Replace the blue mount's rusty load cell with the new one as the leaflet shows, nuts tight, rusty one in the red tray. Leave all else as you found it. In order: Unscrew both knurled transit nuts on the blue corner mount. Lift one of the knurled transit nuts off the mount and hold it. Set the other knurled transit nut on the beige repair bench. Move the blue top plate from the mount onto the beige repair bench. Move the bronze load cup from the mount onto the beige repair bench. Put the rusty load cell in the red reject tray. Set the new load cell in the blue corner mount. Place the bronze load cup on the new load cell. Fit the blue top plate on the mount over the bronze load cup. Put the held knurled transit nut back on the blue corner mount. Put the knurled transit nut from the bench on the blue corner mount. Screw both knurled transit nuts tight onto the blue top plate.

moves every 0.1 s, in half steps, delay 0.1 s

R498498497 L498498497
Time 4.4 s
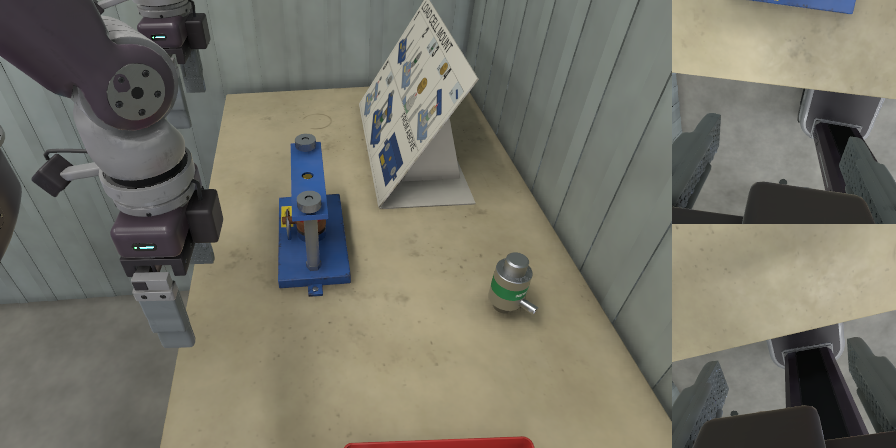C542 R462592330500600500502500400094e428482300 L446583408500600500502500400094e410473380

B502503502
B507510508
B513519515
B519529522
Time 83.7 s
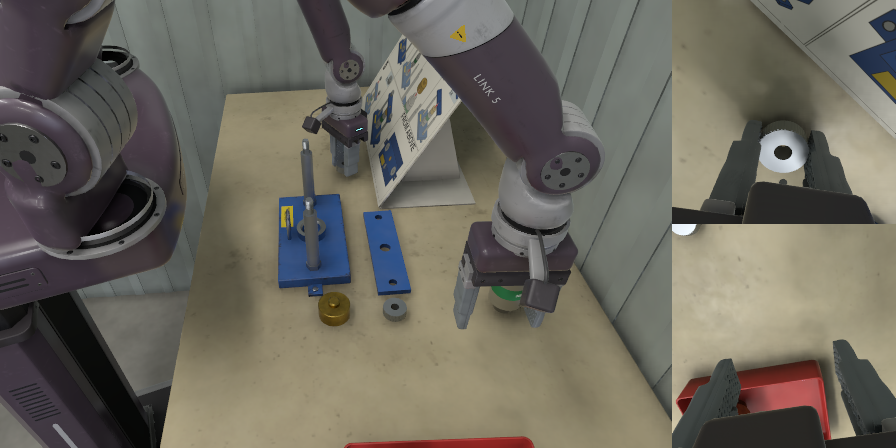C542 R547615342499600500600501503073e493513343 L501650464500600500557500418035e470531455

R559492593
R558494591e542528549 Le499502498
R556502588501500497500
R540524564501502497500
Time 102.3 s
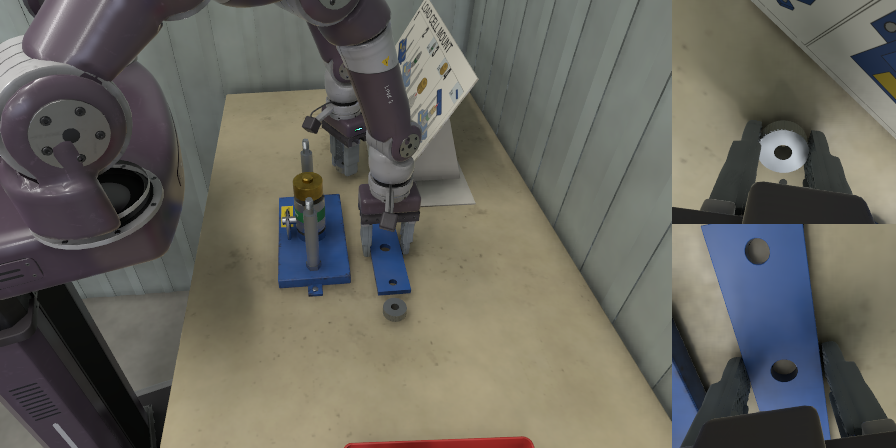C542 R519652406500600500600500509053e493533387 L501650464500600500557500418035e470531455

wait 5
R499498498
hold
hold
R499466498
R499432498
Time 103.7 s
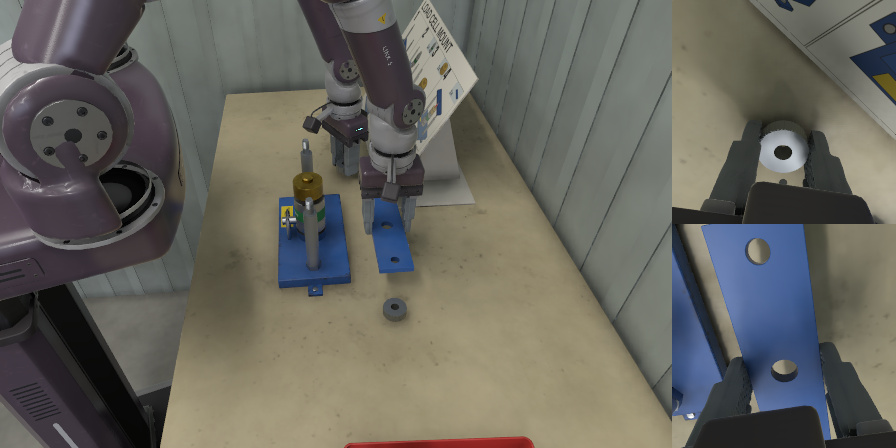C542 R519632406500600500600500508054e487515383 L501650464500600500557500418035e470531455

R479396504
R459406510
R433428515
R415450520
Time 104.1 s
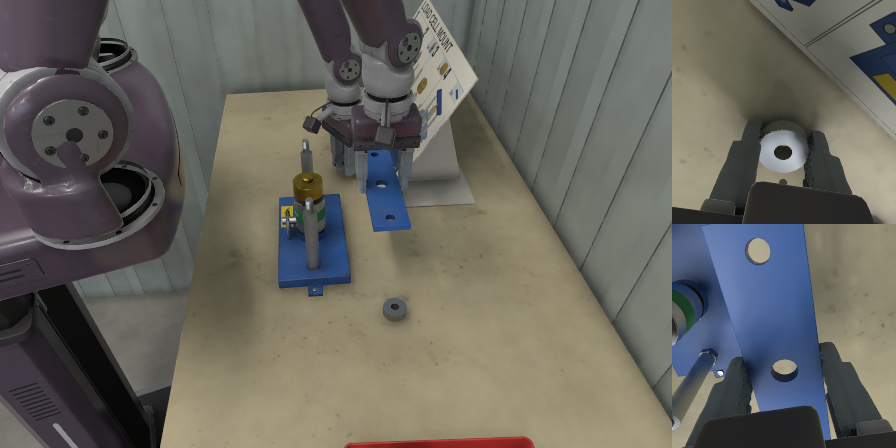C542 R513613407500600500600500508054e476501379 L501650464500600500557500418035e470531455

R405470522500500500500
R403484524
R412490520
R428492514
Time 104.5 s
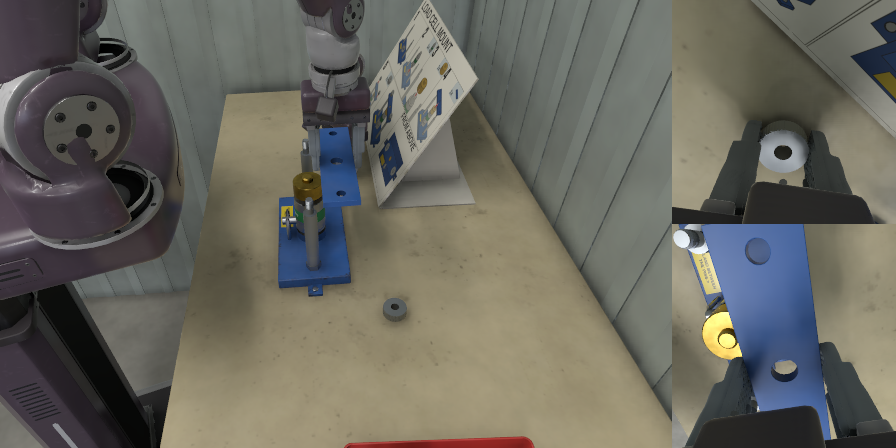C542 R496609411501600500600499508054e467496380 L501650464500600500557500418035e470531455

R458492509
hold
R498492501
hold
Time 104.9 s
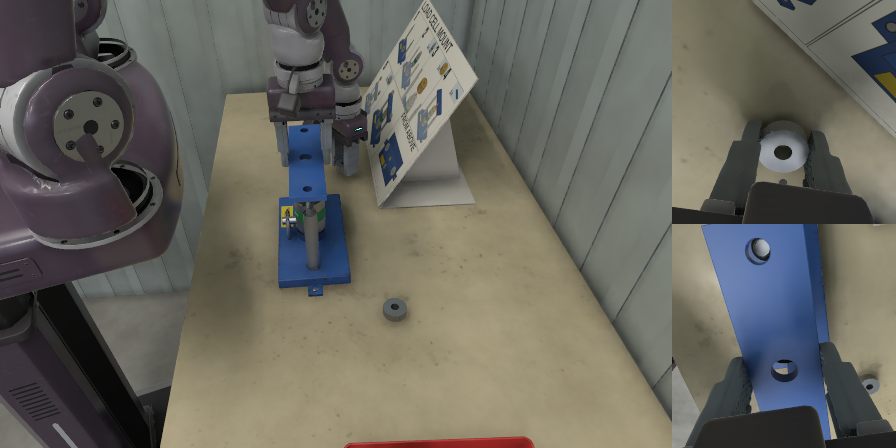C542 R486608413500600500600500508054e462494381 L501650464500600500557500418035e470531455

hold
hold
R496494501
hold
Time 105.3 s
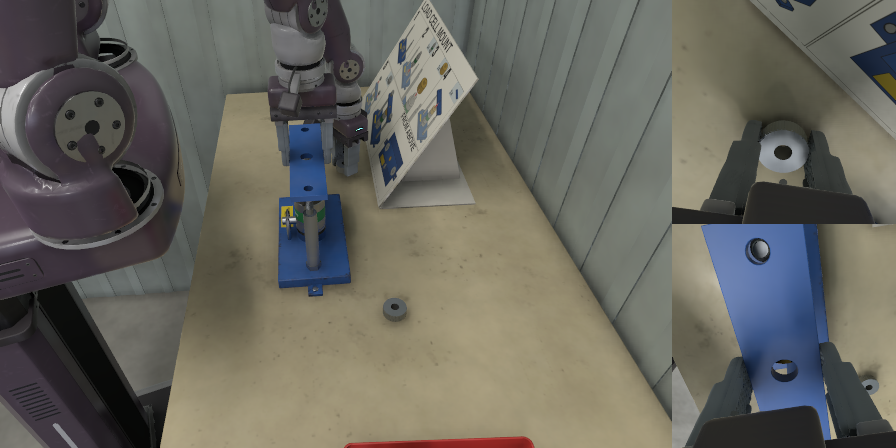C542 R486608413500600500600500508054e462494381 L501650464500600500557500418035e470531455

R497494499
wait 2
R498496497
R498500497
R499504498
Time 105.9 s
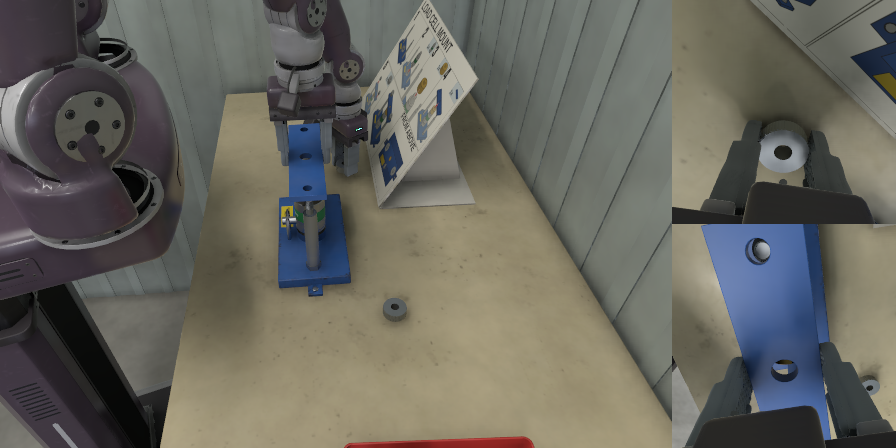C542 R486609413500600500600500508054e462494381 L501650464500600500557500418035e470531455

R499506498
R499506498
R498506497
R496504498
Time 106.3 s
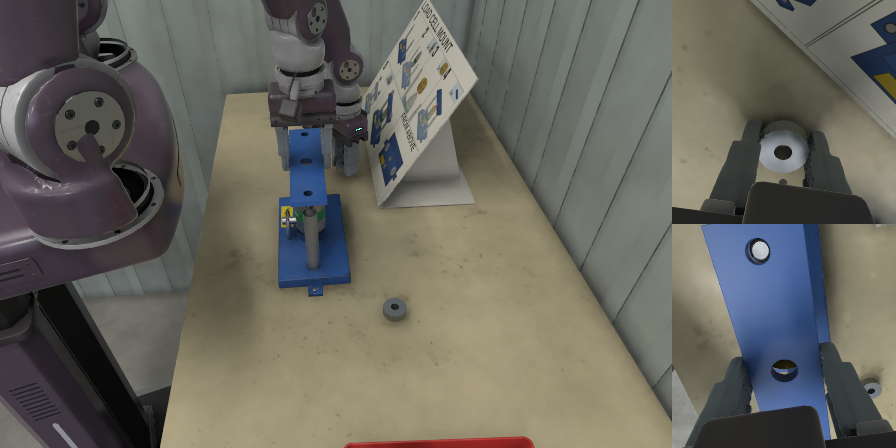C542 R486611413500600500600500508054e463496382 L501650464500600500557500418035e470531455

R497504499
R499504498
R499506498
R499506498
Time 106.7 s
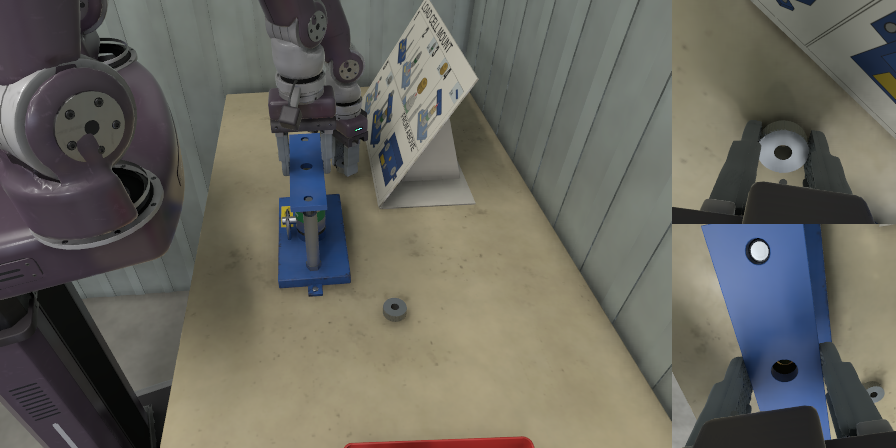C542 R486613413500600500600500508054e464497383 L501650464500600500557500418035e470531455

R497506499
R497504499
R497504499
R498504497
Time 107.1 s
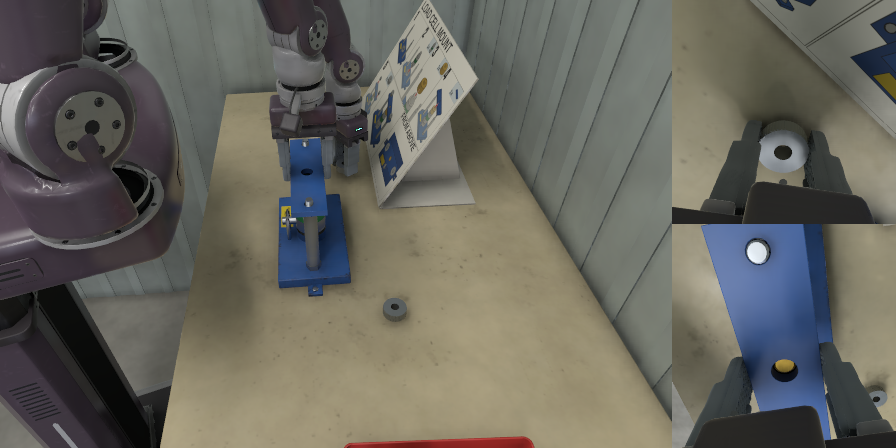C542 R486616413500600500600500508054e465499385 L501650464500600500557500418035e470531455

R498506497
R499502498
R499500498
hold
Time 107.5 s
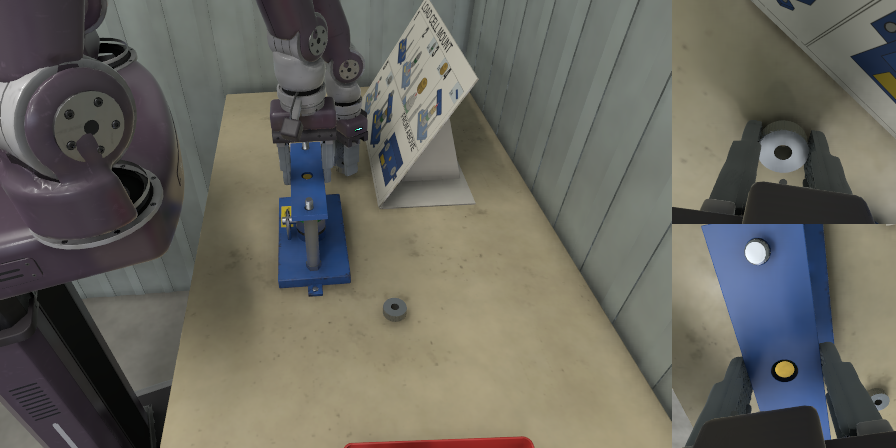C542 R486618413500600500600500508054e465500385 L501650464500600500557500418035e470531455

hold
R499494498
hold
hold
hold
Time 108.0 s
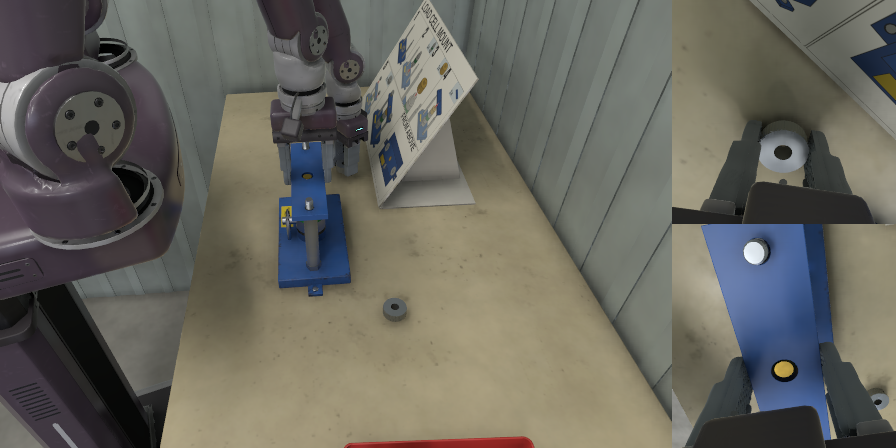C542 R486618413500600500600500508054e465500385 L501650464500600500557500418035e470531455

R497498499500500500512
hold
hold
hold
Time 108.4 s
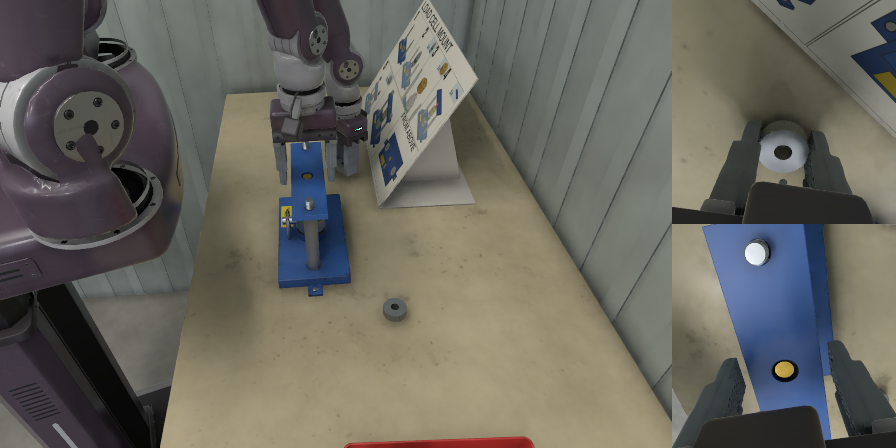C542 R486617414500600500600500508066e465500385 L501650464500600500557500418035e470531455

R499498498500500500510
R501478494 L499476498
R505450489 L499444498500498500500
R522448464 L499416498500494500500
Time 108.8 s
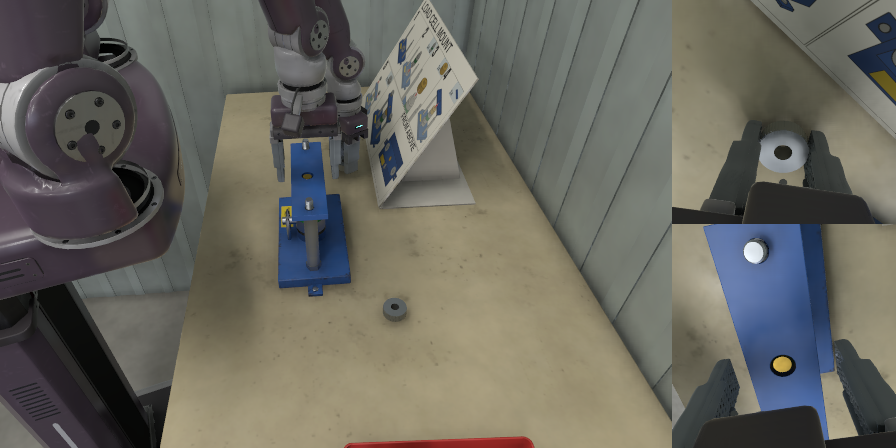C542 R487614413500600500600500508076e465499385 L501647464500600500557500418035e469530455

R545468437500500500480 L496404498500492500500
R561490419 L497398495501492502500
R567502413 L497398492501494502500
R567506413 L487404477498492501500
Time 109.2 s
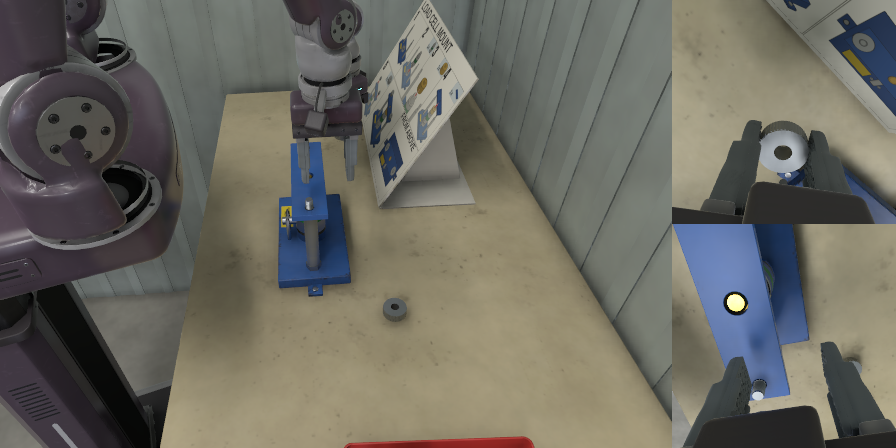C542 R497609400500600501600500509056e467494375 L501627464501600501561500421035e463514453

R567508413499500498500 L475414459498490501500
R565512414 L465432439499492503500
R563518415 L456454423499492503500
R557540424 L451472412498492501500
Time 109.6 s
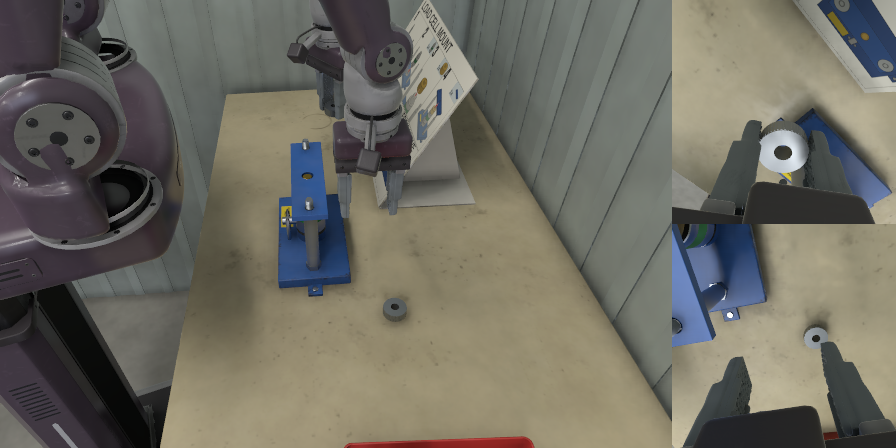C542 R513612380499600501600500509056e478497365 L494611452500600501567500425035e452498444

R547566437 L450484411498492501500
R531588460 L454490420498494501500
R513602480 L460492433498494501500
R503596493 L473494456
